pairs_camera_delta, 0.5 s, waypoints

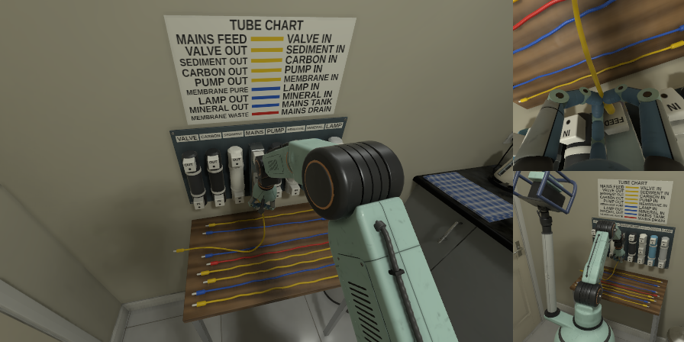R 26 145 801, -5 65 76, -76 -52 39, 0, tips 0 -2 131, 10 9 131, -8 3 131. Base. Head -8 36. Camera 1547, 0 -81 -58

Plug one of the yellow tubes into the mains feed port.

position x=+0 y=-2 z=+3 rotation rx=+0.5 ry=+0.1 rz=+0.2 grip=+32 thumb thumb_x=+0 thumb_y=+27 thumb_z=-29 index index_x=-31 index_y=-21 index_z=-41 middle middle_x=+28 middle_y=-15 middle_z=-39 | base forward=+0 left=+0 turn_left=+0.0 | head pan=+0.1 tilt=+0.1
